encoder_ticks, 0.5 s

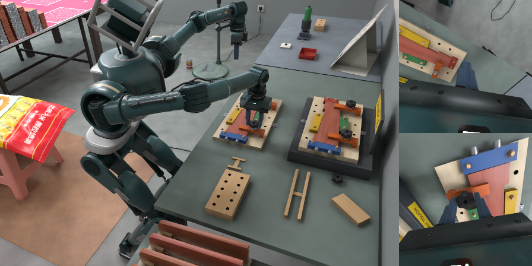R joints 104 -6 -107 62 -68 82 162, 496 79 853, -1 0 -100, -99 14 1, 38. L joints 131 77 -103 111 -71 112 -134, 350 379 991, 0 0 -100, -17 99 0, 0. Torso joints 253. Base. Camera 643 -985 1605, -27 75 -60, 95 31 -3
3236,1984,835,2750,1271,2977,3889,38,3541,2930,876,3313,1240,3324,524,0,253,0,0,2048

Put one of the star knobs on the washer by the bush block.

3213,1992,876,2752,1226,2999,3384,53,3541,2929,876,3313,1240,3324,524,0,253,0,0,2048
